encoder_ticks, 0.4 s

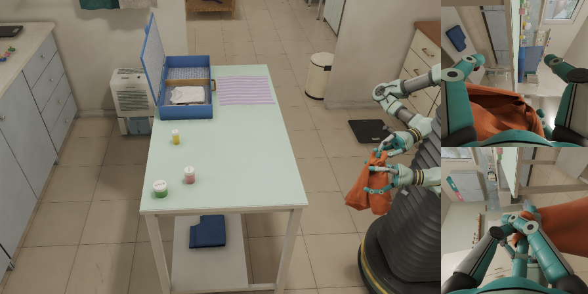R joints 41 35 -98 141 -7 -105 -37, 407 -46 917, 91 34 -24, -37 40 -84, 19, tips 0 11 140, 2 -17 141, 24 7 134. L joints 21 27 -77 121 -32 -79 -49, 449 16 873, 96 -27 -10, 22 46 86, 110, tips 0 63 147, 55 -32 147, -54 -32 146. Torso joints 376. Base. Camera 1054 952 1855, -2 -75 -66, -100 4 -1
2511,2441,927,3648,1974,856,1631,19,0,11,140,2,-17,141,24,7,134,2283,2350,1168,3422,1688,1146,1490,110,0,63,147,55,-32,147,-54,-32,146,376,0,0,2048

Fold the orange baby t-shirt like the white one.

2549,2445,941,3639,2013,876,1631,52,0,26,125,-34,-20,109,32,-19,115,2290,2359,1166,3423,1692,1159,1491,110,0,63,147,56,-32,146,-54,-31,147,377,0,0,2048
